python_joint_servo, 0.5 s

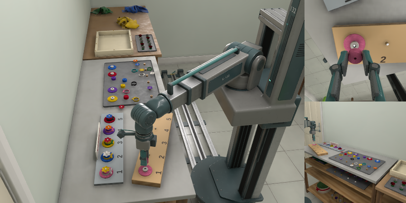R joints -32 86 54 68 0 -86 49, 541 308 101, 0 0 -100, -30 -96 0, 29. Torso joints 656. Base. Camera 602 1054 944, -10 -80 -59, -99 13 0
arm.servo_j([-0.561, 1.507, 0.054, 0.068, -0.004, -1.509, 0.863])
arm.gripper.move(0.029)
torso.move(0.656)
base.move(0.000, 0.000, 0.000)

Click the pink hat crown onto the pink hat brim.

arm.servo_j([-0.564, 1.463, 0.056, 0.069, 0.000, -1.463, 0.864])
arm.gripper.move(0.000)
